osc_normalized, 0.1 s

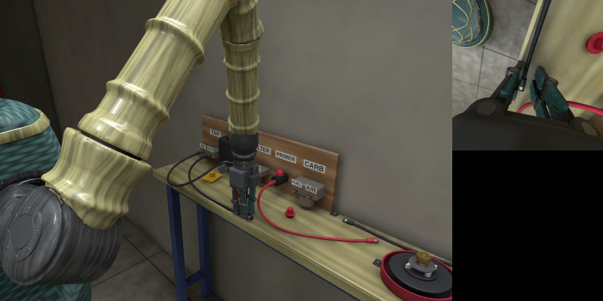R 635 -204 26, 0 0 -100, 98 -18 0, 22. Camera -135 -634 565, 79 50 -36, 53 -85 -2

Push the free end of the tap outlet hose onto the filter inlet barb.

[0.021, -0.006, -0.013, 0.000, 0.000, 0.000, 0.61]
